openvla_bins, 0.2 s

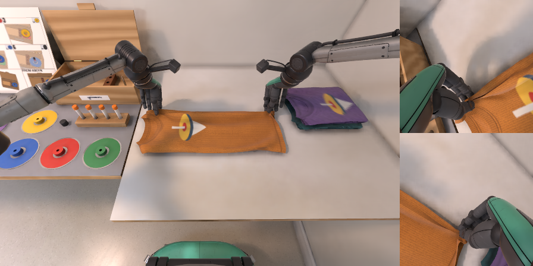R 252 -88 624, 0 83 56, -1 -56 83, 0, tips 15 44 124, 22 52 126, 4 50 126, -12 47 122, -28 49 110. L -152 -83 615, 0 83 56, 1 56 -83, 1, tips 14 -35 125, 21 -52 126, 5 -51 126, -13 -47 122, -27 -49 109. Base. Head 0 45. Camera 477, 0 -61 -79

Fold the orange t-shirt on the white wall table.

128 127 129 126 128 128 0 127 122 133 129 133 130 128 131 130 128 131 128 128 130 128 128 127 129 128 128 128 0 128 131 130 128 125 129 128 125 129 127 125 128 127 126 128 128 128 128 128 128
